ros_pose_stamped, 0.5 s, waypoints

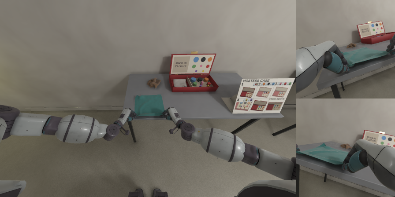R 584 -136 29, 46 42 -78, 86 0 51, 0, tips 21 47 154, 25 65 155, 9 56 78. L 574 113 28, 44 -44 -78, -87 2 -50, 0, tips 20 -46 155, 26 -62 154, 9 -56 78. Base. Head 0 48. Camera 126 0 733, 67 0 -74, 0 -100 0
right_pose: {position: {x: 0.5836, y: -0.1355, z: 0.0285}, orientation: {x: 0.626, y: 0.706, z: 0.329, w: 0.038}}
right_gripper: {position: 0.0000}
right_thumb: {thumb_x: 0.0212, thumb_y: 0.0473, thumb_z: 0.1543}
right_index: {index_x: 0.0252, index_y: 0.0651, index_z: 0.1553}
right_middle: {middle_x: 0.0086, middle_y: 0.0555, middle_z: 0.0784}
left_pose: {position: {x: 0.5743, y: 0.1127, z: 0.0280}, orientation: {x: -0.619, y: 0.712, z: -0.330, w: 0.025}}
left_gripper: {position: 0.0000}
left_thumb: {thumb_x: 0.0196, thumb_y: -0.0462, thumb_z: 0.1548}
left_index: {index_x: 0.0265, index_y: -0.0623, index_z: 0.1544}
left_middle: {middle_x: 0.0088, middle_y: -0.0559, middle_z: 0.0783}
base: {forward: 0.0000, left: 0.0000, turn_left: 0.000}
head: {pan: 0.000, tilt: 0.837}

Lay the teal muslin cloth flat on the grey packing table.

right_pose: {position: {x: 0.5847, y: -0.1368, z: 0.0295}, orientation: {x: 0.626, y: 0.706, z: 0.328, w: 0.038}}
right_gripper: {position: 0.0183}
right_thumb: {thumb_x: 0.0209, thumb_y: 0.0315, thumb_z: 0.1529}
right_index: {index_x: 0.0220, index_y: 0.0864, index_z: 0.1557}
right_middle: {middle_x: 0.0086, middle_y: 0.0545, middle_z: 0.0919}
left_pose: {position: {x: 0.5739, y: 0.1159, z: 0.0284}, orientation: {x: -0.619, y: 0.712, z: -0.330, w: 0.025}}
left_gripper: {position: 0.0188}
left_thumb: {thumb_x: 0.0221, thumb_y: -0.0293, thumb_z: 0.1531}
left_index: {index_x: 0.0226, index_y: -0.0852, index_z: 0.1550}
left_middle: {middle_x: 0.0088, middle_y: -0.0545, middle_z: 0.0929}
base: {forward: 0.0000, left: -0.0001, turn_left: 0.000}
head: {pan: 0.002, tilt: 0.836}
